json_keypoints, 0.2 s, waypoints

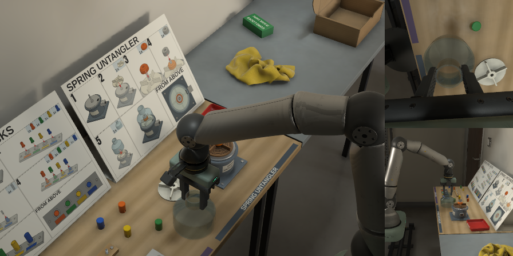R 454 121 91, 0 0 -100, 100 -1 0, 43. Camera -45 836 1125, 42 -60 -68, -82 -58 0
{"arm": {"points": [454.0, 121.5, 211.0, 422.5, 121.4, 91.0, 485.4, 120.7, 91.0]}}

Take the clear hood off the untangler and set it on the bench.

{"arm": {"points": [454.0, 121.4, 211.0, 411.0, 121.5, 91.0, 496.8, 120.6, 91.0]}}
